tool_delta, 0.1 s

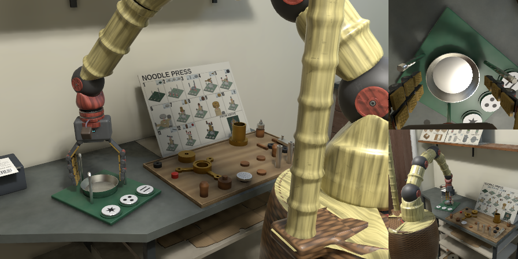R -262 522 985, 3 100 -2, 100 -3 10, 114. Base. Camera 1372, 0 35 94, 100 -1 0

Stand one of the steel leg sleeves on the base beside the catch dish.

R500507449500500500500
